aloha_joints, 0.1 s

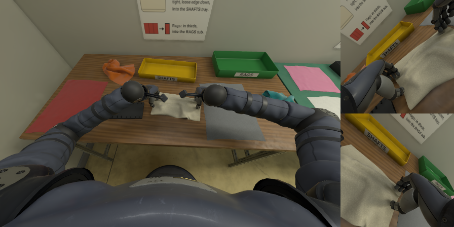R joints 62 42 -77 125 31 -90 80, 487 -118 876, 5 0 -100, 100 -3 5, 35, tips 15 22 124, 21 72 125, 4 72 125, -13 73 122, -27 75 109. L joints 40 36 -51 125 26 -90 50, 484 104 876, 5 -1 -100, -98 21 -5, 35, tips 15 -22 124, 21 -72 125, 4 -72 125, -13 -73 122, -27 -75 109. Torso joints 654. Base. Head 3 58. Camera 119 4 1351, 53 3 -85, 5 -100 0
[0.690, 0.620, -0.885, 2.190, 0.454, -1.568, 0.871, 0.36, 0.015, -0.022, 0.124, 0.021, -0.072, 0.125, 0.004, -0.072, 0.125, -0.013, -0.073, 0.122, -0.027, -0.075, 0.109, 1.087, 0.728, -1.348, 2.187, 0.533, -1.571, 1.392, 0.36, 0.015, 0.022, 0.124, 0.021, 0.072, 0.125, 0.004, 0.072, 0.125, -0.013, 0.073, 0.122, -0.027, 0.075, 0.109, 0.654, 0.000, 0.000, 0.000, 0.052, 1.013]

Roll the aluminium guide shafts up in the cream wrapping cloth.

[0.686, 0.619, -0.888, 2.187, 0.449, -1.562, 0.871, 0.37, 0.015, -0.022, 0.124, 0.021, -0.071, 0.125, 0.004, -0.072, 0.125, -0.013, -0.073, 0.122, -0.027, -0.075, 0.109, 1.083, 0.727, -1.351, 2.184, 0.527, -1.567, 1.393, 0.37, 0.015, 0.022, 0.124, 0.021, 0.073, 0.125, 0.004, 0.072, 0.125, -0.013, 0.073, 0.121, -0.027, 0.074, 0.109, 0.654, 0.000, 0.000, 0.000, 0.052, 1.013]
